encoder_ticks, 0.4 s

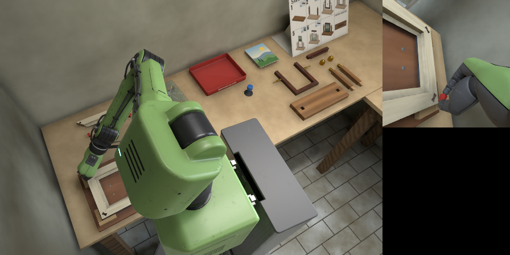R joints -51 70 105 0 13, 319 -411 885, 39 -29 -88, 61 79 2, 4, tips 15 34 124, 15 61 125, 7 45 64, -10 42 57. Torso joints 819. Base. Camera 121 163 1922, -21 -50 -84, -93 38 1
1471,2846,3244,2049,2201,4,15,34,124,15,61,125,7,45,64,-10,42,57,819,0,0,2048

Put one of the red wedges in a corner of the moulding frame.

1472,2837,3246,2044,2197,0,15,40,123,16,55,123,6,45,64,-10,41,57,820,0,0,2048
